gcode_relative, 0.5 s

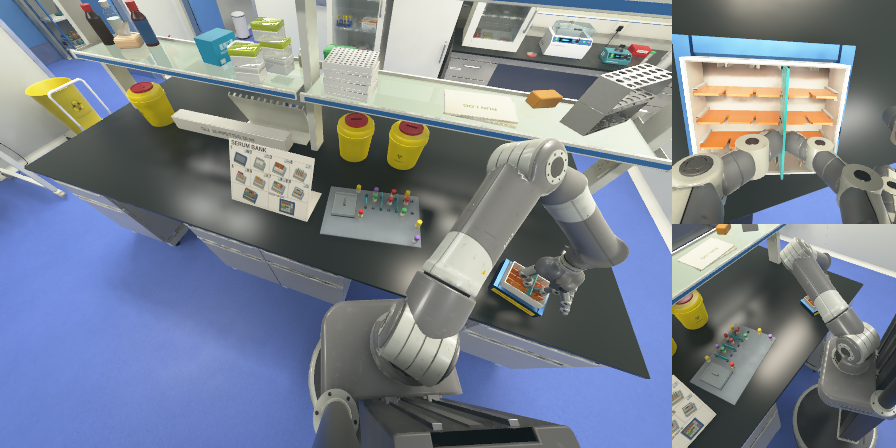R 244 -573 90, -6 -10 -99, -68 -72 11, 0, tips 0 -13 175, 30 94 176, 0 9 178, -30 100 175. Base. Camera 11 154 891, 55 -2 -83, -4 -100 0

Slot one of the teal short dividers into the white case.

G91 G1 X0.0 Y0.0 Z0.0 A0.0 B0.0 C0.0 S6.7
M100 (thumb) 0.0 -3.1 0.3
M100 (index) 0.0 11.9 -5.9
M100 (middle) 0.0 4.8 0.5
M100 (ring) 0.0 10.1 -6.1
